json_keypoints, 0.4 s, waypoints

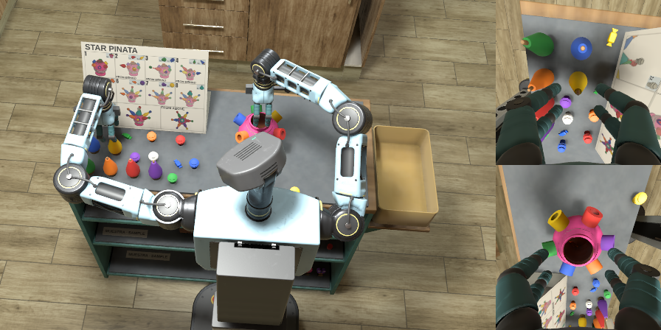R 487 4 1084, 0 0 -100, -100 -8 0, 83, tips 18 -50 131, 19 50 131, -19 49 131, -19 -49 131. L 429 492 997, 0 0 -100, 100 8 0, 48, tips 19 32 131, 19 -32 131, -19 -32 131, -19 32 131. Base. Camera -635 45 2566, 53 -1 -85, 5 -100 4
{"right": {"points": [487.6, 4.5, 1203.6, 538.5, 8.6, 1083.4, 435.8, 0.3, 1083.8], "thumb": [18.4, -49.8, 130.9], "index": [18.6, 49.5, 131.2], "middle": [-18.6, 49.2, 131.0], "ring": [-18.6, -49.3, 130.9]}, "left": {"points": [429.2, 491.5, 1117.1, 463.3, 494.1, 997.1, 395.2, 488.9, 997.1], "thumb": [18.6, 32.4, 131.2], "index": [18.6, -32.2, 131.2], "middle": [-18.6, -32.2, 131.2], "ring": [-18.6, 32.2, 131.1]}, "base": [0.0, 0.0, 0.000]}

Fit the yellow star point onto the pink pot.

{"right": {"points": [487.3, 4.1, 1158.2, 539.3, 8.7, 1038.5, 436.5, 0.4, 1038.0], "thumb": [18.4, -50.1, 131.2], "index": [18.6, 49.5, 131.1], "middle": [-18.6, 49.6, 131.0], "ring": [-18.6, -49.7, 130.8]}, "left": {"points": [428.9, 489.6, 1046.2, 463.2, 492.0, 926.3, 395.2, 486.3, 926.2], "index": [18.6, -32.8, 131.3], "middle": [-18.6, -32.8, 131.3], "ring": [-18.6, 32.9, 131.3]}}
